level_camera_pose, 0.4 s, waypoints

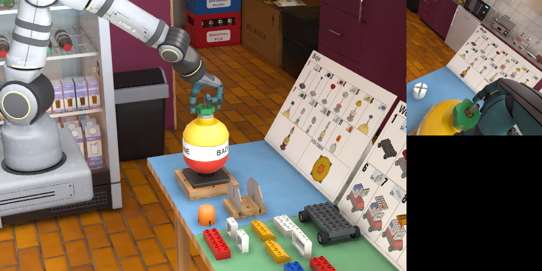R -1 585 1533, -11 98 17, 91 3 42, 38, tips 13 4 105, 13 74 105, 5 37 63. Base. Camera 805, -1 40 92, 100 1 0
R500646633489598517591503542038t500500500i500500500m500500500 B500500500

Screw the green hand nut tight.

R500646634486597521583500556038m501500500
